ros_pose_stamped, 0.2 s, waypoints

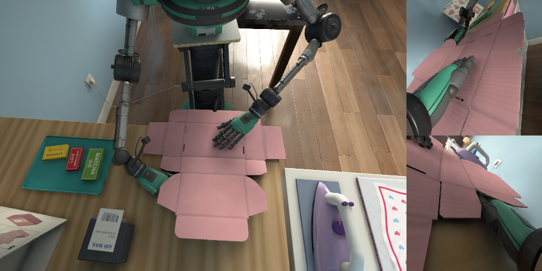R 595 -202 753, 20 29 -93, 54 76 36, 29, tips 56 104 74, 26 144 96, 4 153 102, -18 145 97, -39 121 88. L 403 69 767, 11 -21 -97, -48 84 -24, 32, tips 55 -104 75, 27 -145 96, 5 -156 98, -18 -147 95, -40 -121 87. Base. Camera 810 -83 1551, -47 3 -88, 10 99 -2
right_pose: {position: {x: 0.5952, y: -0.2021, z: 0.7533}, orientation: {x: 0.299, y: 0.937, z: 0.173, w: 0.053}}
right_gripper: {position: 0.0294}
right_thumb: {thumb_x: 0.0556, thumb_y: 0.1041, thumb_z: 0.0742}
right_index: {index_x: 0.0263, index_y: 0.1437, index_z: 0.0965}
right_middle: {middle_x: 0.0039, middle_y: 0.1533, middle_z: 0.1018}
right_ring: {ring_x: -0.0176, ring_y: 0.1445, ring_z: 0.0974}
right_little: {little_x: -0.0394, little_y: 0.1205, little_z: 0.0883}
left_pose: {position: {x: 0.4029, y: 0.0693, z: 0.7666}, orientation: {x: -0.256, y: 0.959, z: -0.117, w: 0.027}}
left_gripper: {position: 0.0319}
left_thumb: {thumb_x: 0.0553, thumb_y: -0.1036, thumb_z: 0.0746}
left_index: {index_x: 0.0271, index_y: -0.1448, index_z: 0.0956}
left_middle: {middle_x: 0.0050, middle_y: -0.1563, middle_z: 0.0982}
left_ring: {ring_x: -0.0176, ring_y: -0.1468, ring_z: 0.0954}
left_little: {little_x: -0.0395, little_y: -0.1214, little_z: 0.0874}
base: {forward: 0.0000, left: 0.0000, turn_left: 0.000}

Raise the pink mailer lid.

right_pose: {position: {x: 0.5955, y: -0.2023, z: 0.7539}, orientation: {x: 0.299, y: 0.937, z: 0.173, w: 0.053}}
right_gripper: {position: 0.0290}
right_thumb: {thumb_x: 0.0556, thumb_y: 0.1041, thumb_z: 0.0741}
right_index: {index_x: 0.0265, index_y: 0.1427, index_z: 0.0975}
right_middle: {middle_x: 0.0039, middle_y: 0.1531, middle_z: 0.1020}
right_ring: {ring_x: -0.0173, ring_y: 0.1444, ring_z: 0.0981}
right_little: {little_x: -0.0400, little_y: 0.1229, little_z: 0.0851}
left_pose: {position: {x: 0.4015, y: 0.0704, z: 0.7602}, orientation: {x: -0.257, y: 0.960, z: -0.106, w: 0.021}}
left_gripper: {position: 0.0282}
left_index: {index_x: 0.0271, index_y: -0.1438, index_z: 0.0956}
left_middle: {middle_x: 0.0030, middle_y: -0.1513, middle_z: 0.1042}
left_ring: {ring_x: -0.0176, ring_y: -0.1449, ring_z: 0.0973}
left_little: {little_x: -0.0395, little_y: -0.1214, little_z: 0.0864}
base: {forward: 0.0000, left: -0.0002, turn_left: 0.000}
